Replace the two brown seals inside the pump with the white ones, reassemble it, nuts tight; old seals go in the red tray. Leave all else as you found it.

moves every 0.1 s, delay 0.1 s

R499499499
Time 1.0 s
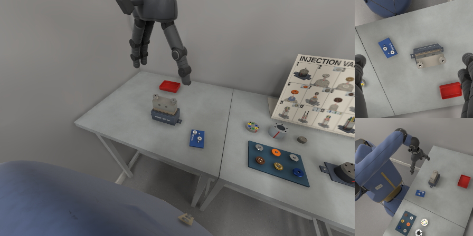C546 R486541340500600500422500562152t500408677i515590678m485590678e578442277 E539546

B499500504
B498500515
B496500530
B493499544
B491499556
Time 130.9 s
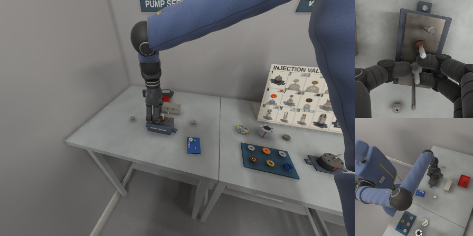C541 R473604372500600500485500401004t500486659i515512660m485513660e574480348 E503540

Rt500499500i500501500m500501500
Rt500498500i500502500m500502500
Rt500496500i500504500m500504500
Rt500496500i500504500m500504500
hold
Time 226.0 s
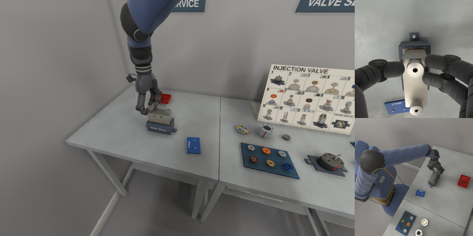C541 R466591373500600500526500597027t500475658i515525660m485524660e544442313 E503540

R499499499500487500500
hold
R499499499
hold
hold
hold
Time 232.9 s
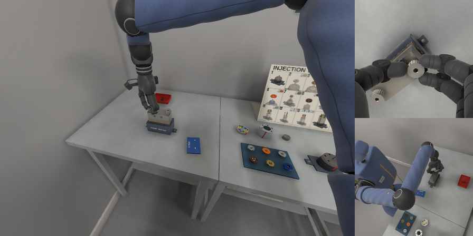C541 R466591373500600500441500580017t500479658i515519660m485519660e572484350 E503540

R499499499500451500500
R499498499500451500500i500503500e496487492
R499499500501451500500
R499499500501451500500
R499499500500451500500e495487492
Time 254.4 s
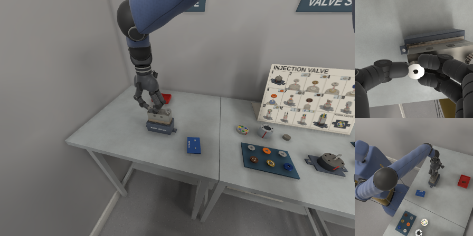C541 R466592373500600499578500438012t500482658i515515659m485517659e559457331 E503540

R500499498500553500500t500514492m500487494
R500499498500553500500i500489495m500488494e510517515
R500499498500551500500
R499498498500550499500
R500499498500550500500e507517512
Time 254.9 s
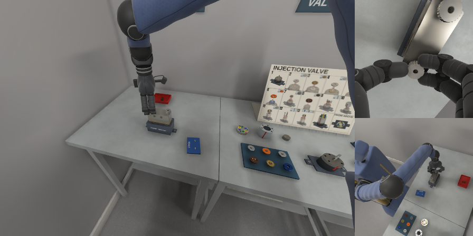C541 R466592373500600499495499400012t500481658i515515660m485517659e565466339 E503540

R499499498501550500500t500514493
R499499498500549500500t500513493
R499499498500545500500i500490495e502508506
R499499498500544500500m500488494
R499498498500545500500t500509495i500493496m500491495e503509506
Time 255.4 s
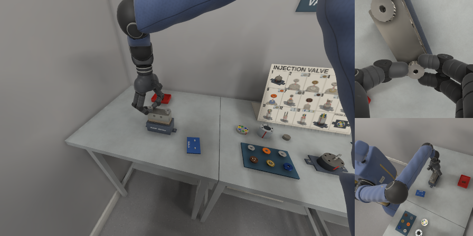C541 R467591373500600500420500440012t500481658i515515660m485517660e568472343 E503540

R499499498500548500500t500511494i500493496m500490495
R499498498500550500500t500513493i500491495m500488494
R498499499500550500500t500514492i500490495m500486493e504515510
R498499500500550500500i500492496
R498499500500551499500e502514509
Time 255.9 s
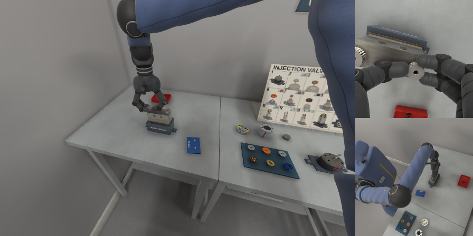C541 R466591372499600500403499524011t500482658i515512659m485519660e571479347 E503540

R499499500499552500500t500513493i500495497
R500499501500481500500e500496498
Ri500500499m500483491
hold
Ri500497498m500485492
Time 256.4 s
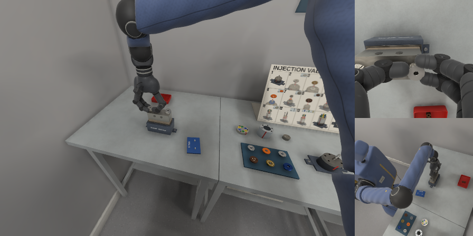C541 R467592372499600501404499527010t500482657i515511658m485520660e571479348 E503540

hold
R499499499500500500500
hold
R499499500
hold
R499499499500500500500t500511494i500497499
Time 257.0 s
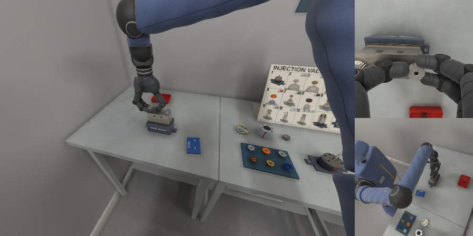C541 R467592372499600501404499528010t500483657i515511658m485520660e571479348 E503540

hold
hold
hold
R499499499500500500500
hold
hold
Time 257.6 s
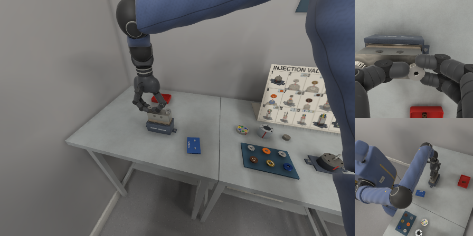C541 R466592372499600501404499529010t500483657i515511658m485520660e572479348 E503540

hold
Rt500509495i500498500m500487493
R499499500500498500500t500503498i500499500m500495498e498497498
R499499501500496500500t500499500i500501500m500501500e496493496
Rt500498500i500502500m500502500e496494497
Rt500497500i500504500m500503500
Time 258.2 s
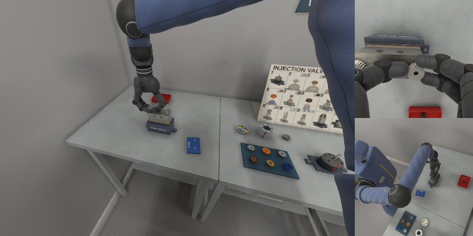C541 R466592372499600501404499526014t500480658i515512659m485522661e571477346 E503540

Rt500497500i500505500m500503500
Rt500489500i500518500m500511499
Rt500484501i500526501m500514503
Rt500487501i500525501m500509500
Ri500511501
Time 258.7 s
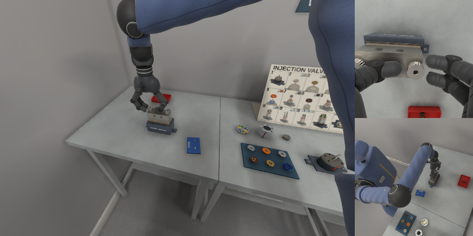C541 R466592372499600501403499526041t500468658i515531659m485533662e571477346 E503540

Rt500497503i500501501
Rt500498502i500496501e497496498
R499498499t500499501e496492495
R499492499e496488492
R499483499500499500500e499488491
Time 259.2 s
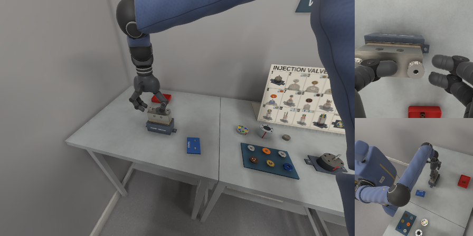C541 R466591372499600501403499526048t500464660i515535660m485535661e570476345 E503540

R500476499499497500500t500500499
R499472499500494500500
R498470499500483500500
R498470499500472499500e495478483
R498470499500463499500e494474479
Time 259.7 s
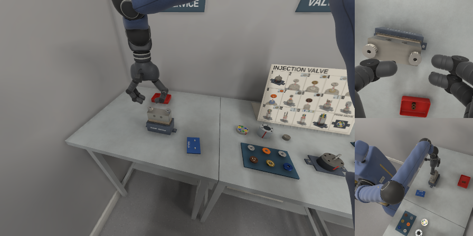C541 R466576372499600500400499502048t500464659i515535660m485535661e569465337 E503540

R499471498500457499500e494474478
R500471499500457500500e494476477
R499471499500460500500e494477477
R499475499500469499500
R498480499500480499500
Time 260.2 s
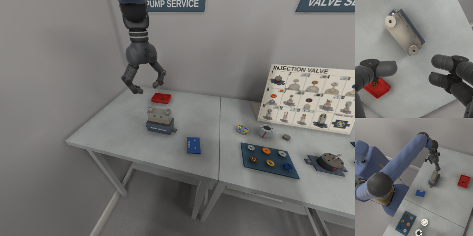C541 R466563372500600500421500439048t500464659i515535660m485535661e567454327 E503540

R499489500500490500500
hold
R500499499
hold
hold
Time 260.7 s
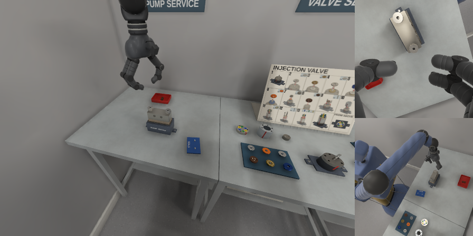C541 R467559372500600500429499429048t500464659i515535660m485535661e566450323 E503540

hold
hold
hold
hold
hold
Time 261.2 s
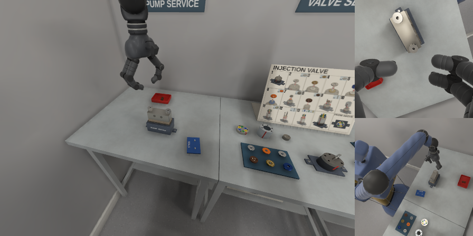C541 R467559372500600500429500429048t500464659i515535660m485535661e566450323 E503540

hold
hold
hold
hold
hold
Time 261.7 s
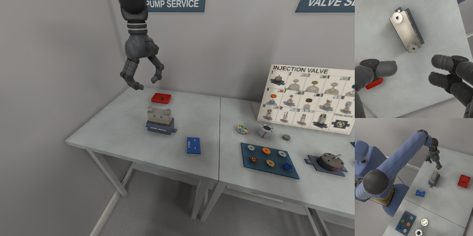C541 R467559372500600500429500429048t500464659i515535660m485535661e566450323 E503540

done
